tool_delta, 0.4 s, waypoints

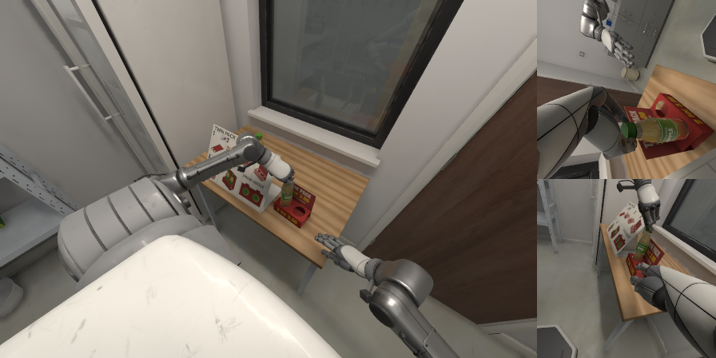R 206 659 191, -26 96 -9, -31 0 95, 40, tips 30 104 101, 29 155 104, 4 166 110, -19 156 106. L 76 580 518, 39 83 40, -72 0 70, 15, tips 15 -29 134, 16 -73 135, 7 -48 68, -11 -47 60. Base. Head 45 48. Camera 797, 0 74 67, 100 0 0

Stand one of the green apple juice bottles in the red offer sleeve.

R500500500500500500501t500500500i500500500r499500500 L513500517500500500485t499480494i504519494m500500500r500500500 B500500500
